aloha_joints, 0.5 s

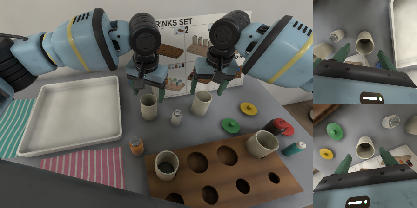R joints 112 18 -81 79 83 -97 50, 570 -81 116, -1 -1 -100, -18 98 0, 83. L joints 113 29 -82 99 85 -96 59, 510 111 117, 1 0 -100, 17 98 0, 82. Torso joints 390. Base. Head 12 52. Camera 194 16 487, 60 13 -79, 21 -98 0
[1.965, 0.503, -1.435, 1.723, 1.487, -1.668, 1.034, 0.75, 1.962, 0.321, -1.408, 1.377, 1.455, -1.688, 0.866, 0.75, 0.390, 0.000, 0.000, 0.000, 0.210, 0.906]

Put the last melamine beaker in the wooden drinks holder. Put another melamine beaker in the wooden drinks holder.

[1.945, 0.502, -1.445, 1.723, 1.467, -1.651, 1.035, 0.71, 1.939, 0.323, -1.411, 1.374, 1.443, -1.669, 0.852, 0.71, 0.390, 0.000, 0.000, 0.000, 0.212, 0.906]
